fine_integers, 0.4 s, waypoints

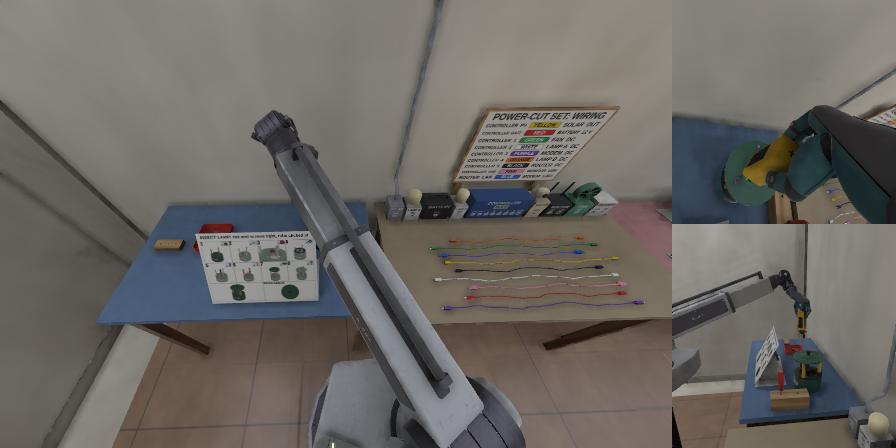R 607 475 419, 0 3 -100, 97 -26 -1, 36, tips 15 18 122, 22 69 123, 6 69 124, -8 28 64, -17 31 56. Base. Camera 29 193 893, 62 17 -77, 27 -96 0
60722,47536,41918,-24736,-19038,-236,3559,1524,1847,12229,2233,6922,12281,612,6890,12371,-777,2841,6418,-1678,3089,5622,0,0,0

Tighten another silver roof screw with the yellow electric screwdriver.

60693,46904,40518,-24732,-19036,-232,2118,1892,6030,10438,2119,4669,11610,544,4754,11436,-813,2852,6372,-1610,3095,5671,13,-35,-1
